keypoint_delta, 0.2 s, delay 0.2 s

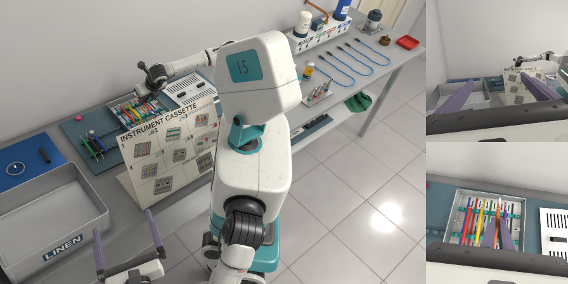R -184 1166 1296, -29 89 35, 77 0 64, 10. L -134 896 516, -34 7 94, 91 -22 34, 128. Base. Camera 2093, 8 73 68, 99 -11 0

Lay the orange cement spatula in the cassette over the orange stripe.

R499511500504500501497500496 L500500500 B500500500
